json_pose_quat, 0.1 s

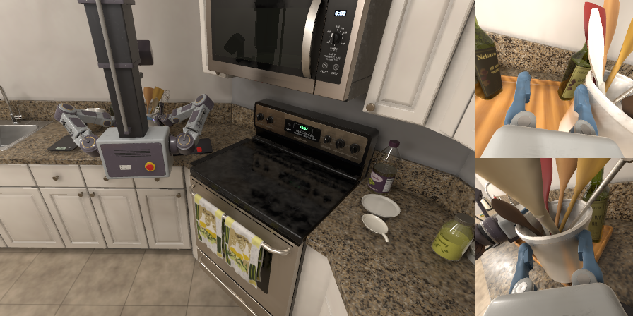R 465 20 201, 75 64 -14, 65 -76 -1, 72. L 542 169 199, 97 -22 -6, -22 -98 -2, 69. Base. Camera -1131 -377 794, 86 -8 -50, -8 -100 1
{"right": {"position": [0.465, 0.020, 0.201], "rotation": [0.229, -0.710, -0.257, -0.614], "gripper": 0.072}, "left": {"position": [0.542, 0.169, 0.199], "rotation": [0.069, 0.723, -0.085, 0.682], "gripper": 0.069}, "base": [0.000, 0.000, 0.000]}

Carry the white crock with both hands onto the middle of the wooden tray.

{"right": {"position": [0.466, 0.025, 0.204], "rotation": [0.235, -0.704, -0.268, -0.615]}, "left": {"position": [0.541, 0.163, 0.202], "rotation": [0.079, 0.721, -0.086, 0.683], "gripper": 0.072}, "base": [0.000, 0.019, 0.054]}
